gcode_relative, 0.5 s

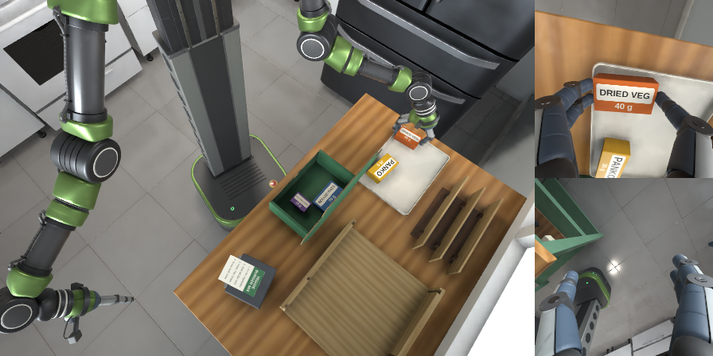R 427 -634 92, 6 -5 -100, -29 -96 3, 126, tips 0 -75 146, 12 74 147, -12 74 147. L 472 506 35, -1 5 -100, 95 33 0, 82, tips 0 52 146, 12 -48 147, -12 -48 147. Base. Camera 681 -261 993, -33 22 -92, 55 84 0

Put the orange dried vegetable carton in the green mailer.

T2 G91 G1 X0.0 Y-1.6 Z28.8 A0.0 B0.0 C0.0 S65.2
T2 M100 (thumb) 0.0 -11.2 -0.2
T2 M100 (index) 0.0 3.5 -0.1
T2 M100 (middle) 0.0 3.6 -0.1
